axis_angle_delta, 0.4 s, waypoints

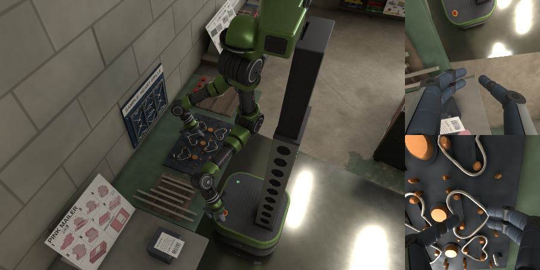R 398 37 836, 0 0 -100, 100 0 0, 43, tips 0 -30 129, 12 30 131, -12 30 131. L 71 472 919, 0 0 -100, -94 34 0, 22, tips 0 20 146, 12 -19 147, -12 -19 147. Base. Camera -174 1029 2211, 29 -58 -76, -91 -42 -4

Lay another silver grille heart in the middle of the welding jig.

right position: -0.1 0.0 -0.2; rotation: 0.32 0.91 -0.24 0.8; gripper: 2.8; thumb: 0.0 1.0 -0.3; index: 0.0 -0.7 -0.2; middle: 0.0 -0.7 -0.2
left gripper: 2.2; thumb: 0.0 0.0 0.0; index: 0.0 0.0 0.0; middle: 0.0 0.0 0.0
base: 0.0 0.0 0.0
